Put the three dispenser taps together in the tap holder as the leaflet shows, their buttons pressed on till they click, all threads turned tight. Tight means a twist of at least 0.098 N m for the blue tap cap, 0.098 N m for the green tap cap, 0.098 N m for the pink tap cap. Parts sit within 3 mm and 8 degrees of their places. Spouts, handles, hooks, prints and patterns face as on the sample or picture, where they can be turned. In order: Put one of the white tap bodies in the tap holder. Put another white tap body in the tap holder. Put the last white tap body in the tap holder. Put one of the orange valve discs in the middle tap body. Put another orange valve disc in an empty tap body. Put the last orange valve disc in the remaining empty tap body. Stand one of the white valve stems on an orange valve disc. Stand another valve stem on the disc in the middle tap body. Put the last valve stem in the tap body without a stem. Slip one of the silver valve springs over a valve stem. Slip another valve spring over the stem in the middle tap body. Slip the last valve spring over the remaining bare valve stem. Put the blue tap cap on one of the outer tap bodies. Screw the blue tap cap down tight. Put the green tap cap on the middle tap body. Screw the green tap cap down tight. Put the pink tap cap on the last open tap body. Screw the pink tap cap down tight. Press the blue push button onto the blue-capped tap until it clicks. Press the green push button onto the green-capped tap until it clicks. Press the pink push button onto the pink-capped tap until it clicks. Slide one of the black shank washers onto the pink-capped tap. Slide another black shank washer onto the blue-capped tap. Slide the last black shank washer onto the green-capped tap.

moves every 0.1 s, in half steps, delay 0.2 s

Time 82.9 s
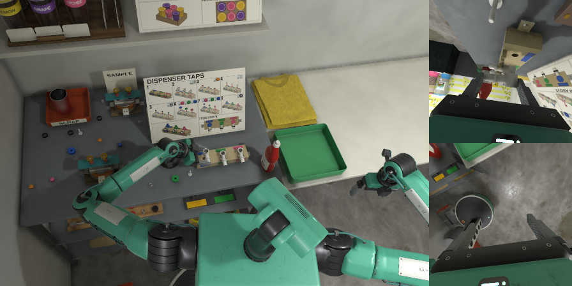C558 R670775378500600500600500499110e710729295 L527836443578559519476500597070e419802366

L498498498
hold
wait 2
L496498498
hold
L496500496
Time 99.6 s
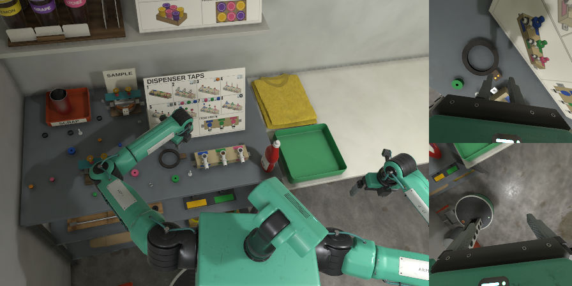C558 R670775378500600500600500499110e710728294 L490839460498600505561497579033e427787387

L390502512498506500500e461478470
L390502510498504500500e465478472
L392502512500504500500
L392502510500506500500
L390502512500506500500
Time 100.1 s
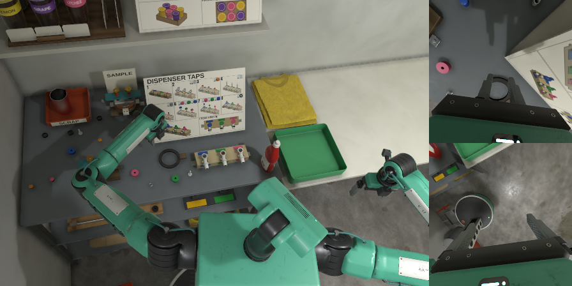C558 R670775378500600500600500499110e710728294 L461840463499600503565498576033e417782378

L390502512498506500500
L392502512498506500500
L392500512500506500500
L392500512500506500500
L390502512500506500500
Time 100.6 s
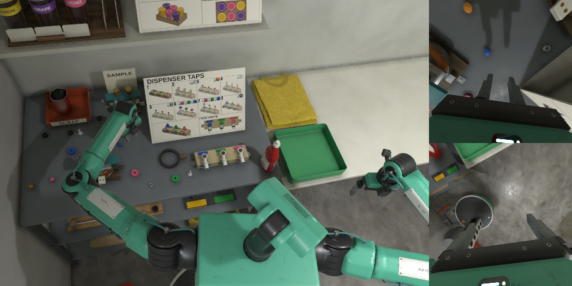C558 R670775378500600500600500499110e710728295 L432841466500600501569499572033e413779374

L394506511500506502500
L406508510500504502500
L423510508498504502500
L441512506
L459514504500502500500
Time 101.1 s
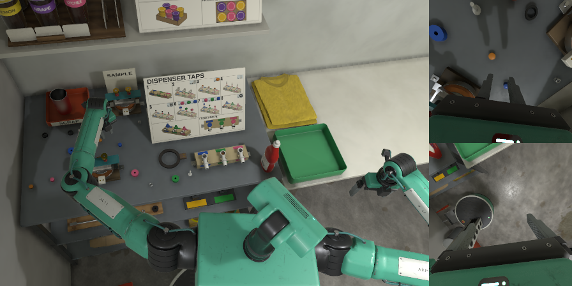C558 R670775378500600500600500499110e710728294 L405843470500600500572500569033e414777378

L476514501
L488510501
L498506500
hold
hold
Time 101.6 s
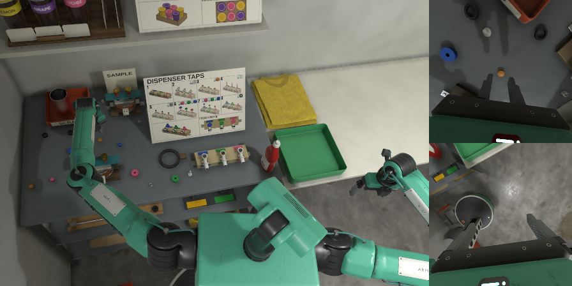C558 R670775378500600500600500499110e710728294 L397847471500600500573500568033e417778381

hold
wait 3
L502498496
hold
hold
hold
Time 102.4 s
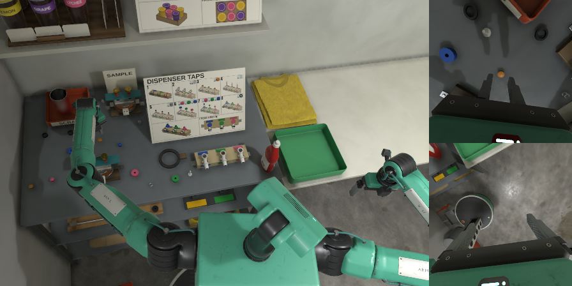C558 R670775378500600500600500499110e710728294 L398847470500600500573500568033e417778380

L502506496
L506514497
L507524495
L505530494
L503530494
L502524496
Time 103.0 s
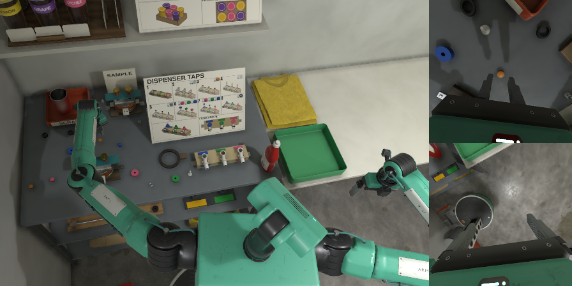C558 R670775378500600500600500499110e710728294 L399851470500600500573500568033e417780380

L500516498
L500512498
L500508498
hold
L500500498
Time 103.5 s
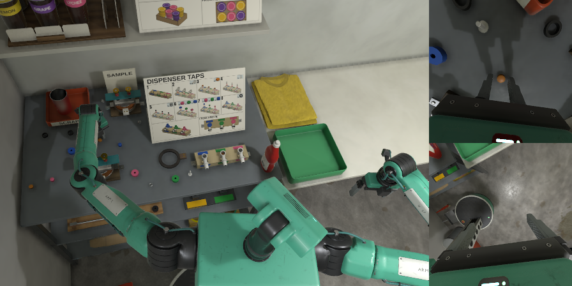C558 R670775378500600500600500499110e710728294 L399857470500600500573500568033e419782381

L500498498500502500482
hold
hold
hold
L500498498
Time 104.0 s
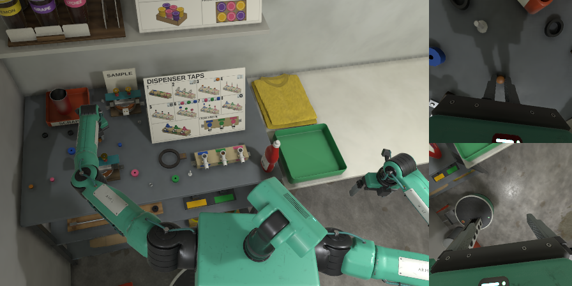C558 R670775378500600500600500499110e710728294 L399857470500600500574500567018e419782381

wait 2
L500486498
L504474496
L523458494
L547450493502500500500
L575452492
L596464488502498500500
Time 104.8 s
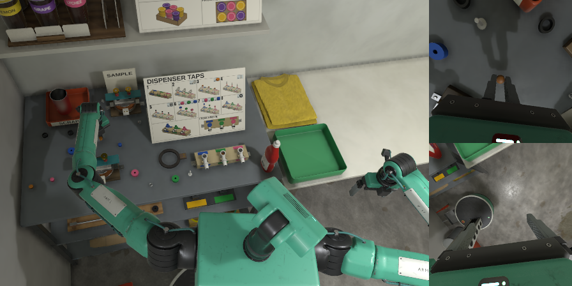C558 R670775378500600500600500499110e710728294 L404850469500600500574500567018e415780378

L608476488
L608480488
L610484490
L610486490502500500500
L610488488
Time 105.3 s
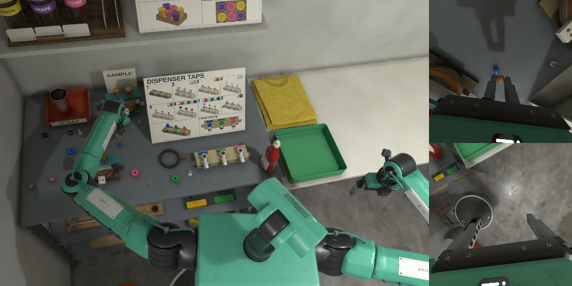C558 R670775378500600500600500499110e710728295 L430843467499600502573500568018e413779375

L608488488
L610488488
L608488490502500498500
L608488490
L608490488502500500500
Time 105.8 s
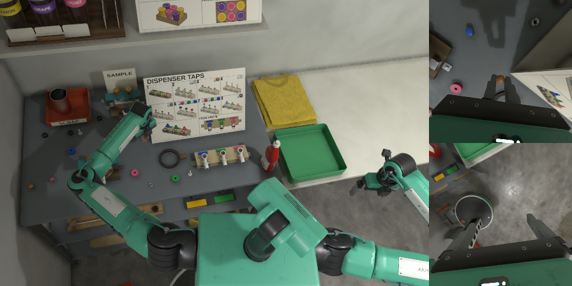C558 R670775378500600500600500499110e710728295 L459840465499600504573498568018e418782380

L610488488
L608488490
L608488490502500500500e548506541
L608490490
L608490490
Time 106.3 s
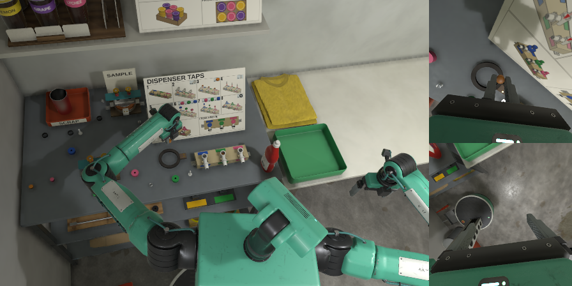C558 R670775378500600500600500499110e710728295 L488838463498600505573498568018e428785389

L608490488
L608488490502500498500
L608490490
L608490490502500500500
L608490488502500500500
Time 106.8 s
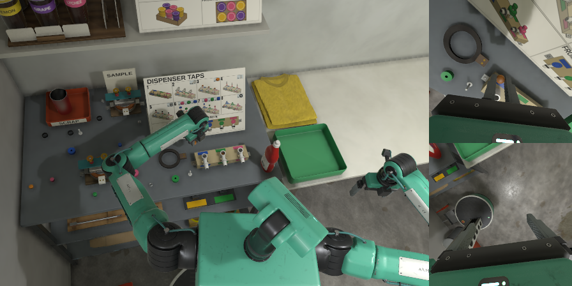C558 R670775378500600500600500499110e710728294 L517835461499600506573497568018e445788399

L606490489
L606492489502500500500
L608492490504500500500
L606494489
L593496492
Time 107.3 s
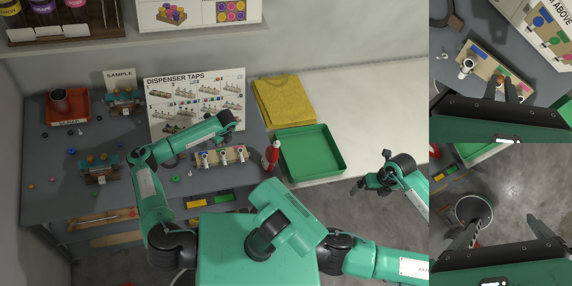C558 R670775378500600500600500499110e710728294 L546834458498600508573496568018e466788408

L579500493
L559504492
L543506495502500500500
L525508497
L512506499
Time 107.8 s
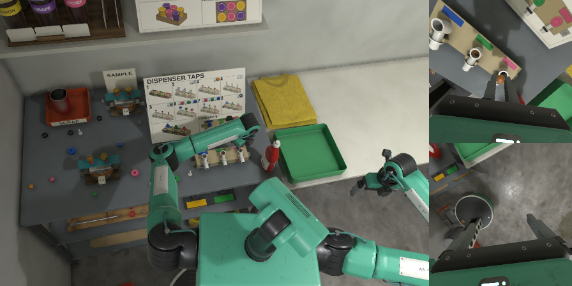C558 R670775378500600500600500499110e710728295 L565834457497600509573496568018e483788411

L502504498
L498500498
hold
hold
hold
hold
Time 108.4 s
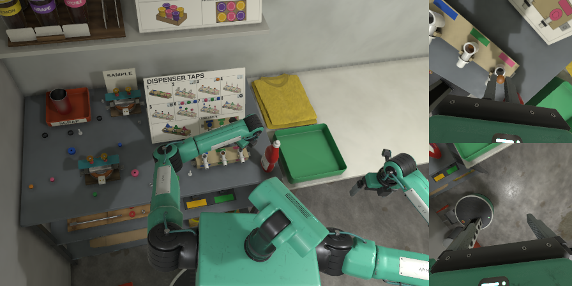C558 R670775378500600500600500499110e710728295 L567836457497600509573495568018e485789411

L496498498
hold
L496498498
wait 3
L496500500
L494504499
L494508499
L496510500
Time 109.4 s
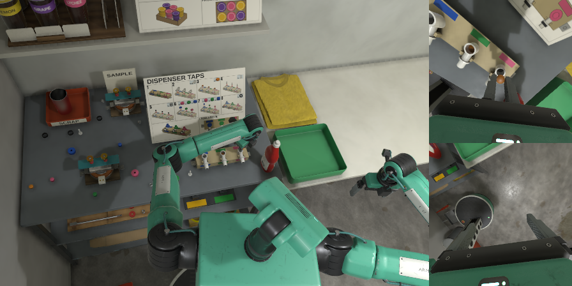C558 R670775378500600500600500499110e710728295 L566836457497600509573495568018e484789411

L496510502502500498500
L496510500
L496508500
L498508500
L498508500
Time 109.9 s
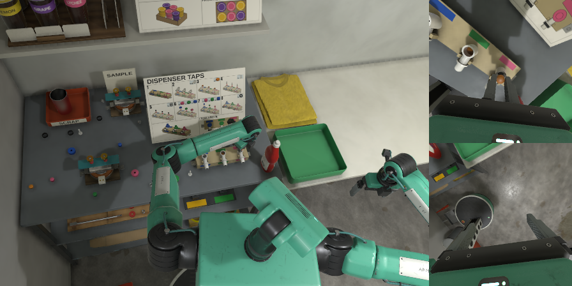C558 R670775378500600500600500499110e710728295 L566839458498599510573494568018e483790410

L498510500
L498508500
L498508500
hold
hold
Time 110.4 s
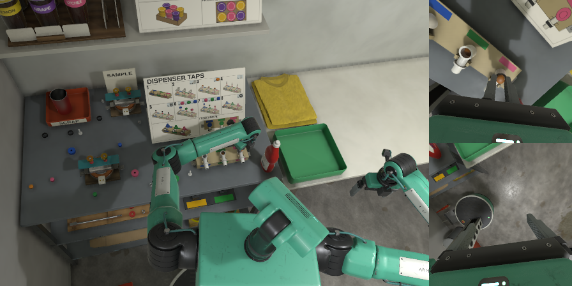C558 R670775378500600500600500499110e710728295 L566842458498599510573494568018e484791410

hold
L498498498500500500508
hold
hold
hold
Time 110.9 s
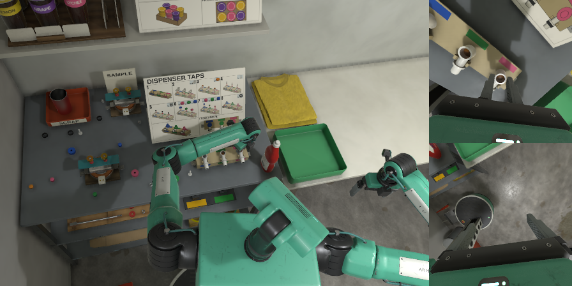C558 R670775378500600500600500499110e710728295 L566842458498599510573495568026e484791410

hold
hold
L496484498500502500500
L492468497
L475450493498508502500
L455440487498514502507
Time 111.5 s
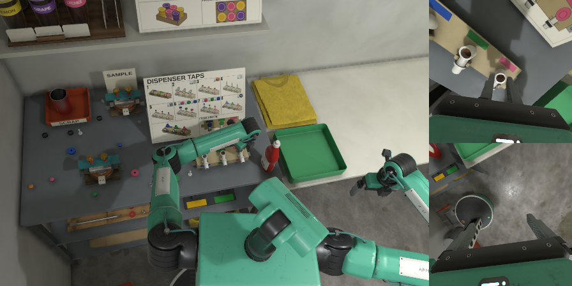C558 R670775378500600500600500499110e710728295 L565839458498599510573495568026e483790410

L430438482496516504500
L408444478496518504500
L396452475496520504500
L392460474496520504500
L392466474496520504500
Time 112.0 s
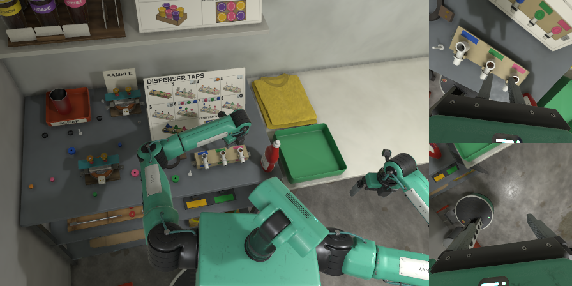C558 R670775378500600500600500499110e710728295 L547825454496600508583499556033e465784410

L390470474494520503500e408466474
L388476474494520503500e405454469
L388478474494520503500e408460462
L388482472496520504500
L388484472496520504500
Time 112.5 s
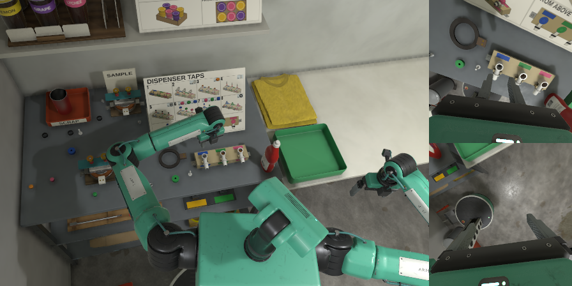C558 R670775378500600500600500499110e710728294 L518818448495600504592503540033e440775401

L386486473494520503500
L388486474494520503500
L388488474494520503500
L388490474496520504500
L388494474496520502500
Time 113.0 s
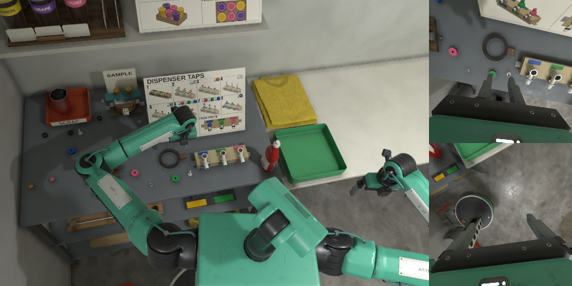C558 R670775378500600500600500499110e710728294 L489814441492600501597507522033e419771386

L388496474494520501500
L388496474494520501500
L388496474494520501500
L388498474496520504500
L388500474496520504500
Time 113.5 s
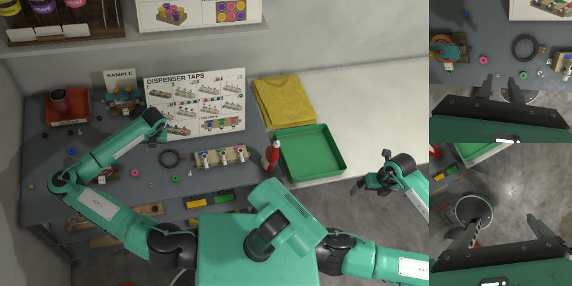C558 R670775378500600500600500499110e710728295 L460813434491600497600509503033e404766366

L390502474494520501500
L388504474494520501500
L390506474494520501500
L390506474494520501500
L390508474494520501500
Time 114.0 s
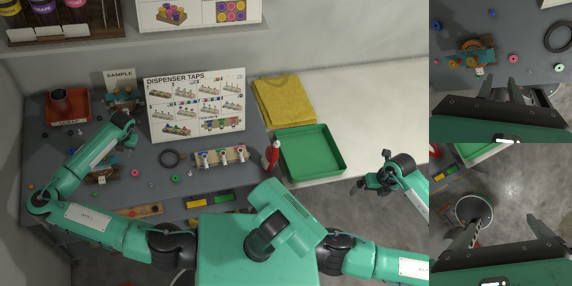C558 R670775378500600500600500499110e710728295 L431814428488599494598510485033e396761348

L390510474496520502500
L390512474496520502500
L390512472494520501500
L390514474494520501500
L390516474494520501500
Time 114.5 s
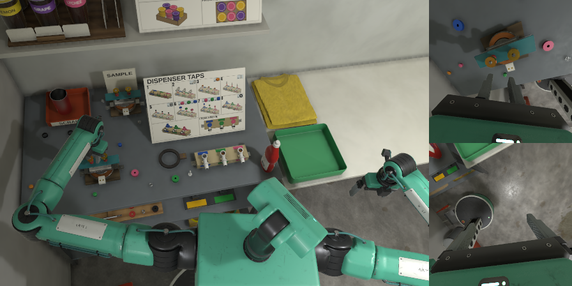C558 R670775378500600500600500499110e710728295 L402817421486599490594510467033e392757335

L392520474494520501500
L392522474494520499500
L394524476494520499500
L394526474494520501500
L394530474496520502500
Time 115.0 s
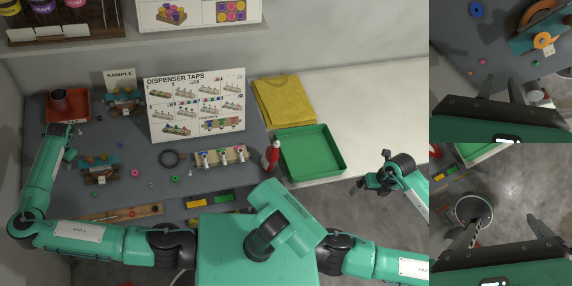C558 R670775378500600500600500499110e710728295 L373823415485598487586506450033e392756330

L396536475494520501500
L400542477494520501500
L406548480494520501500
L420552481494518499500
L439552485496516500500e508518535
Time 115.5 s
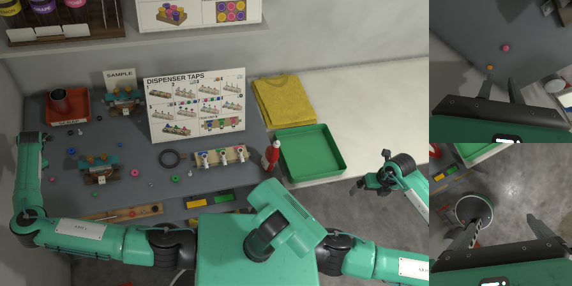C558 R670775378500600500600500499110e710728295 L346834408483597484576503435033e392759334

L463546492498512502500e507514531
L478536496498508502500e507516525
L492526497e506516517
L498514498500502500500
L502506498500502500500
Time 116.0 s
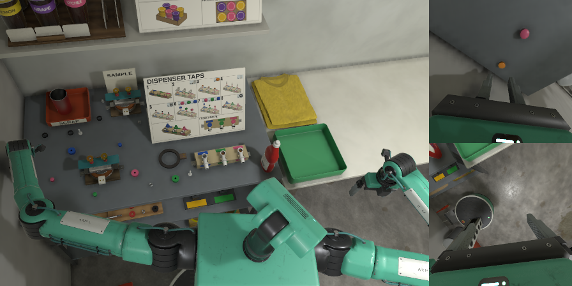C558 R670775378500600500600500499110e710729295 L336845406481597482569500428033e394764341

L502500498
hold
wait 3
L504496500
L506496501
hold
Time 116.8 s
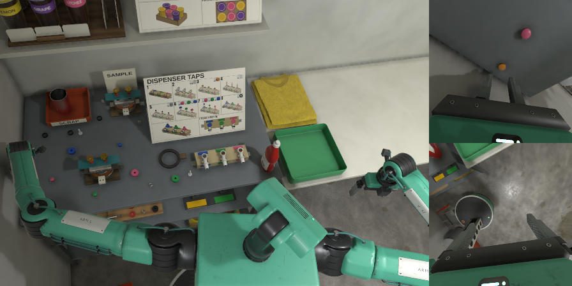C558 R670775378500600500600500499110e710729295 L336846406481597482569500427033e394764341

hold
L500506496
L500516496
L502524498
L502528498
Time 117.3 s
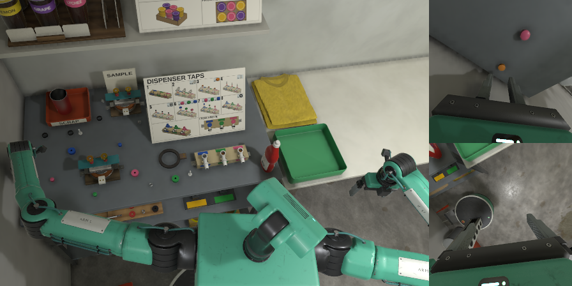C558 R670775378500600500600500499110e710729295 L336847406481597482569500427033e394765342

L500528496
L500522496
L502516498
L502512498
L502506498
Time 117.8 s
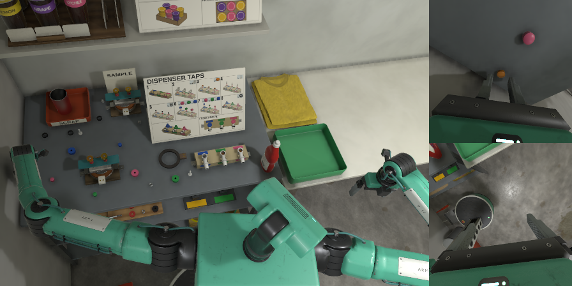C558 R670775378500600500600500499110e710729295 L336854406481597482569500427033e395768344

L500502498
hold
L500498498500500500482
hold
hold
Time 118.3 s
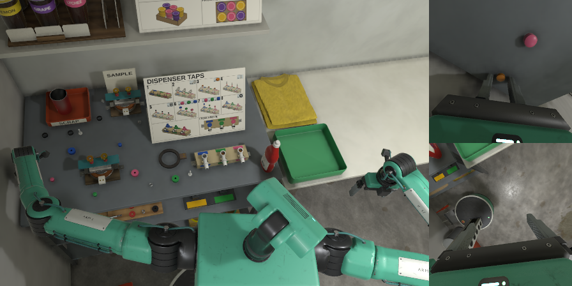C558 R670775378500600500600500499110e710729295 L336856406481597482569500427032e396768345

hold
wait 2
L502486498
L504470498
L510444499
L524426503502500500500
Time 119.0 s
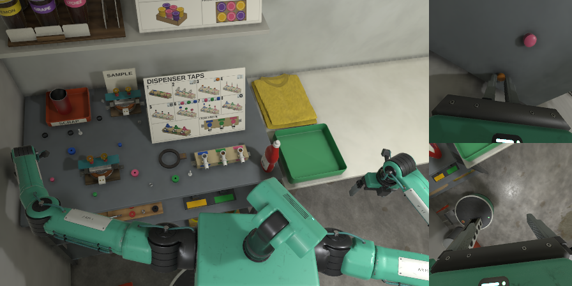C558 R670775378500600500600500499110e710729295 L337854406481597482569500427017e395767344

L547416507
L569416512
L585424515
L593434516502500500500
L599444519
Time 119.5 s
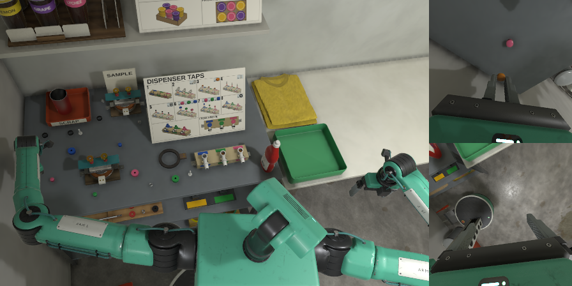C558 R670775378500600500600500499110e710729295 L350834409481597483569501427017e392758334

L601450519
L604456519
L606462520
L608466520
L610468520502500500500
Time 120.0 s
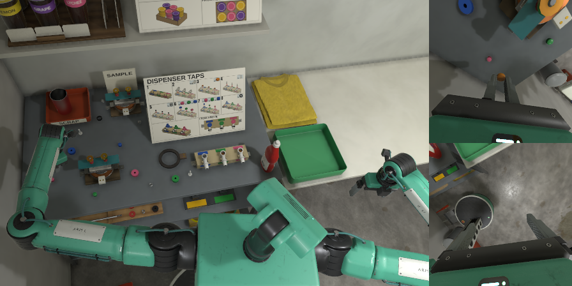C558 R670775378500600500600500499110e711729295 L376821414480597484569502427017e392756331

L610470522
L610474520
L610478520
L610482520e511508549
L610484522502500498500
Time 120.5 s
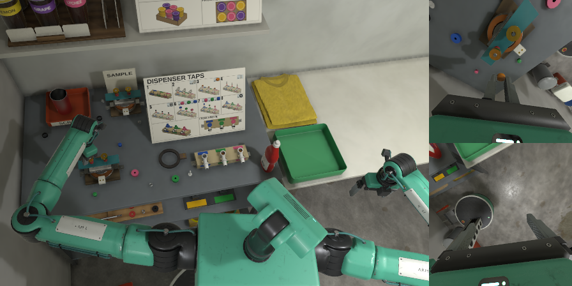C558 R670775378500600500600500499110e710729295 L405814420480597485569504428017e393758338

L610484522
L610488520
L610488520
L610492520502500500500
L610496522
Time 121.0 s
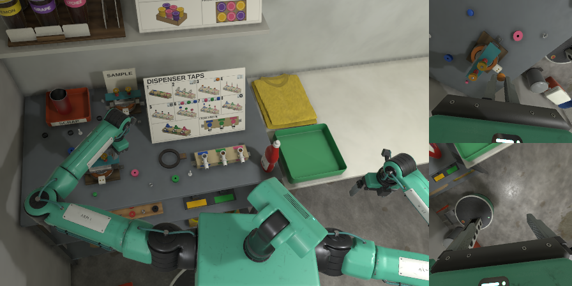C558 R670775378500600500600500499110e710728295 L434811427480597487569504428017e398762354

L610498520e542518579
L610500520e543494581
L610502520502500500500e547478582
L610504522e553472582
L610508520e558480579
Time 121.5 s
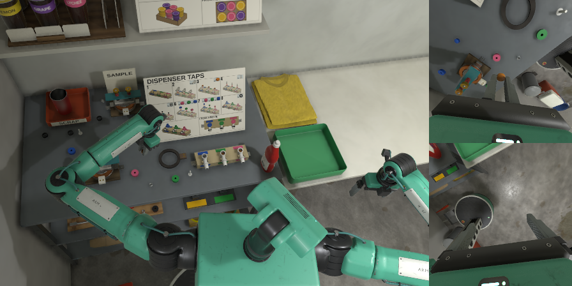C558 R670775378500600500600500499110e710729295 L463811433480597488569506428017e408763374

L608512520e562492575
L608516520502500500500e568488574
L606520522e577494573
L606524522e579504567
L604530519
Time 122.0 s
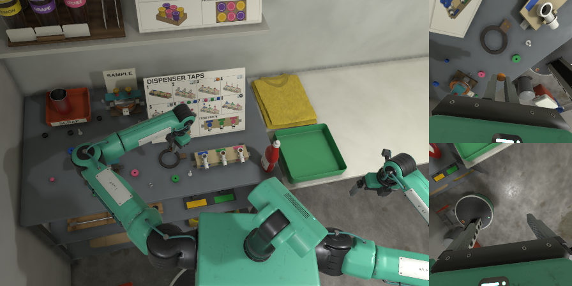C558 R670775378500600500600500499110e710728295 L492815439479597489569507428017e426759394

L603536519502500498500
L597544519
L581550517502500500500
L561550513
L540546506502500498500
